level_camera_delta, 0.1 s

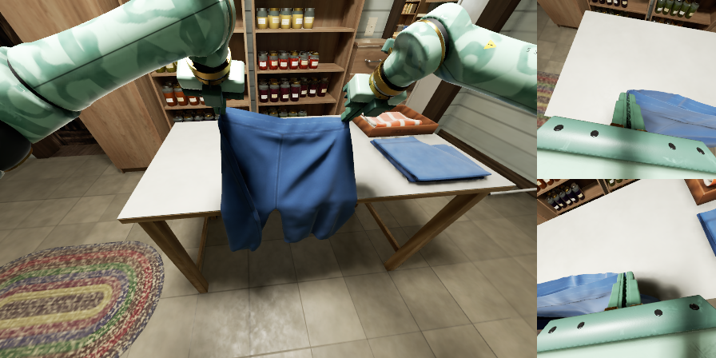R 209 202 459, -15 79 59, 99 12 10, 3. L -114 165 422, -14 79 60, 99 10 10, 3. Base. Head -6 43. Camera 436, 0 68 73, 100 0 0

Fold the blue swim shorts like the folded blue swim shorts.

R501511518499500496498 L499523518499500496497 E500500
